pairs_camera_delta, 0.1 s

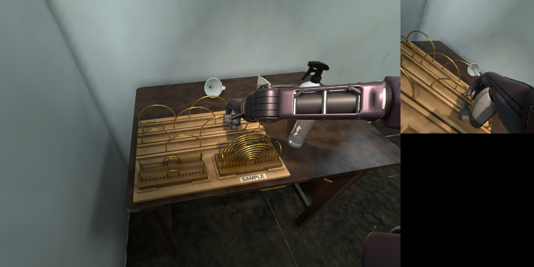R 91 -34 585, -13 58 80, -17 -81 56, 5, tips 14 27 90, 15 53 92, 5 37 62, -8 34 55, -18 32 50. Base. Head -12 46. Camera 1244, 0 -70 -72

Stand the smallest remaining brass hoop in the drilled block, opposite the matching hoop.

position x=+46 y=-21 z=+19 rotation rx=+0.9 ry=-0.7 rz=+0.0 grip=+1 thumb thumb_x=+0 thumb_y=+0 thumb_z=+0 index index_x=+0 index_y=+0 index_z=+0 middle middle_x=+0 middle_y=+0 middle_z=+0 ring ring_x=+0 ring_y=+0 ring_z=+0 little little_x=+0 little_y=+0 little_z=-1 | base forward=+0 left=+0 turn_left=+0.0 | head pan=+0.1 tilt=+0.0
